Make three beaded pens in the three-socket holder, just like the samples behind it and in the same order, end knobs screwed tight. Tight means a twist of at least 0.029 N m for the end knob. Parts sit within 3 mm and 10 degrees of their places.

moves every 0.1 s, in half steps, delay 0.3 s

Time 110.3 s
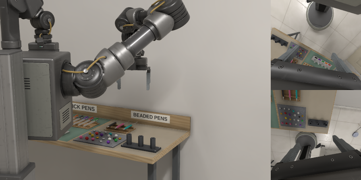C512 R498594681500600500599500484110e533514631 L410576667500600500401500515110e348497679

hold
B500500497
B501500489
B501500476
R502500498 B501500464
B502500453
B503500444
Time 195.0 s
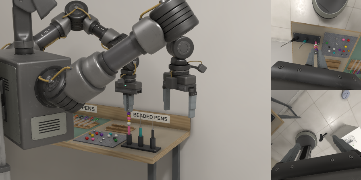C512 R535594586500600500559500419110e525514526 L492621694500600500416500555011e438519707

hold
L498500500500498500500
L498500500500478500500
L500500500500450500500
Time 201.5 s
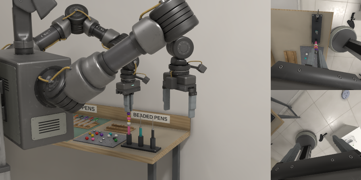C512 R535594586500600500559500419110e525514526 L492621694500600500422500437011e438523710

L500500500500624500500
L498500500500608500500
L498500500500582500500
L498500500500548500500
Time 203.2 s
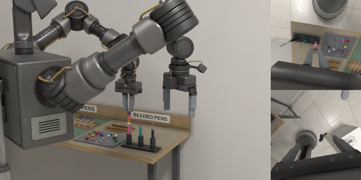C512 R535594586500600500559500419110e525514526 L492621694500600500414500551019e438519707

L500498500500372500500
L500500500500372500500e500522516
L500500500500372500500
L500500500500372500500
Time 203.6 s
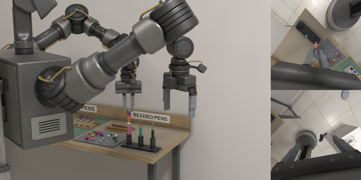C512 R535594586500600500559500419110e525514526 L492621694500600500403500475019e438524711

L500500500500370500500
L500500500500370500500
L500500500500372500500
L500500500500372500500e502516508
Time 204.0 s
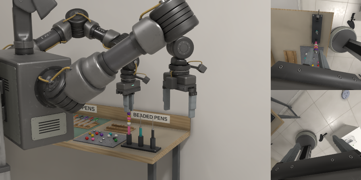C512 R535594586500600500559500419110e525514526 L492621694500600500457500409019e438529715

L500500500500372500500e500500500
L500498500500370500500
L498498498498372500500e500496498
L498500500498372500500
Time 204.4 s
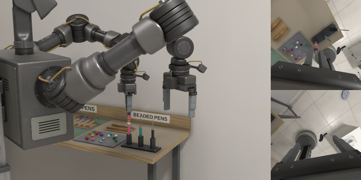C512 R535594586500600500559500419110e525514526 L492621694500600500532500405019e438533717

L500500500500372500500e500492496
L500502500500372502500
L500498500500372502500e502496496
L500500500498372500500e500500500
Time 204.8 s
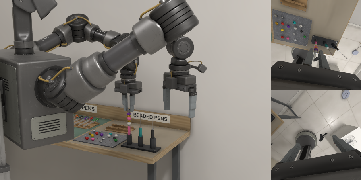C512 R535594586500600500559500419110e525514526 L492621694501600500593499465019e437533717

L500500500500370500500e498492498
L498500500500372500500e500500500
L498500500500372500500e500500500
L500500500500372500500e500500500
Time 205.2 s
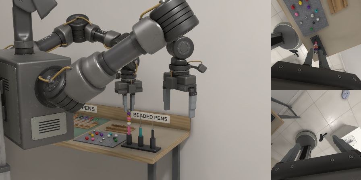C512 R535594586500600500559500419110e525514526 L492621694500600500587500549019e438533716

L500500500500372500500
L500498500498388500500
L498500500498410500489e500508504
L500500502500446500500
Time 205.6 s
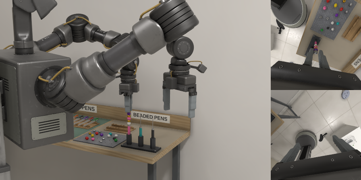C512 R535594586500600500559500419110e525514526 L492621694500600500518500598019e438532716

L500500500
hold
hold
L500500500500500500497
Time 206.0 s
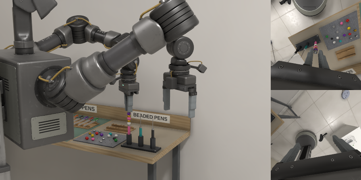C512 R535594586500600500559500419110e525514526 L492621694500600500455500589011e438534717

L500500500500500500497
L500500500500500500497
L498500500500502500497
L498500500500500500497
L500500500500500500497
L500500500500500500497
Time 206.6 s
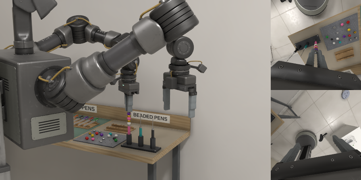C512 R535594586500600500559500419110e525514526 L492621694500600500455500589011e438534717

L500500500500500500497
L500500500500502500497
L500500500500522500497
L500500500500550500497
L500500500500584500497e498482492
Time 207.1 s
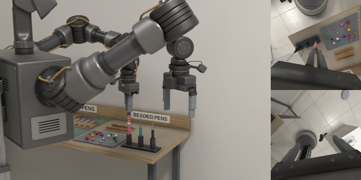C512 R535594586500600500559500419110e525514526 L492621694500600501455500589011e438534717

L500500500500608500497
L498500500500624500497e498472486
L500500500500628500500
L500500500500628500500
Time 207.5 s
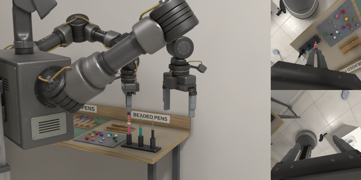C512 R535594586500600500559500419110e525514526 L492621694500600500494500600011e438533716

L500500500500628500500e500474482
L498500500500628500500
L498500500500630500500
L500500500500628500500
